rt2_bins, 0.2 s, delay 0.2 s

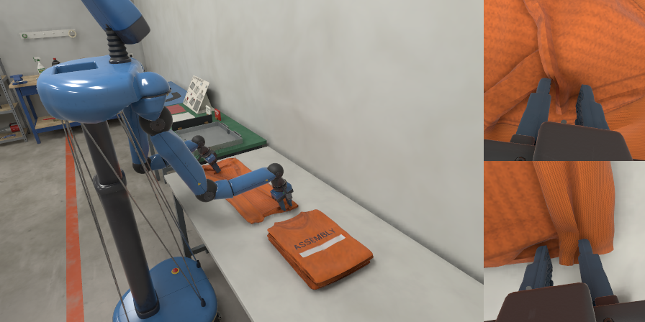R 606 -272 28, 30 0 -96, 95 5 29, 31. L 454 232 41, 42 2 -91, 5 -100 0, 30. Base. Camera -96 -1237 902, 39 80 -46, 88 -46 -5

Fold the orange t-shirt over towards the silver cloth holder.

0 128 128 131 128 128 128 172 128 128 131 128 128 128 175 128 128 128
